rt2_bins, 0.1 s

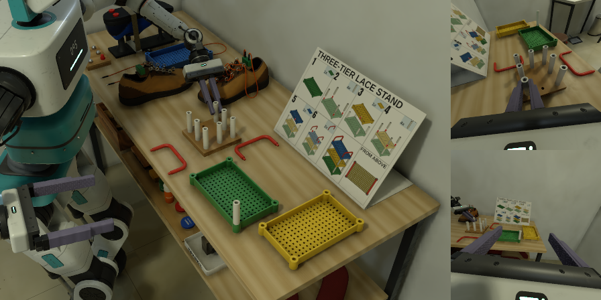R 283 -387 285, 86 48 -16, 49 -87 1, 128. L 471 252 63, 33 -73 -59, -91 -41 0, 16. Camera 577 -1042 979, -5 77 -64, 100 5 -1

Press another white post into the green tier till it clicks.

0 128 128 128 128 128 128 0 128 128 128 128 128 128 255
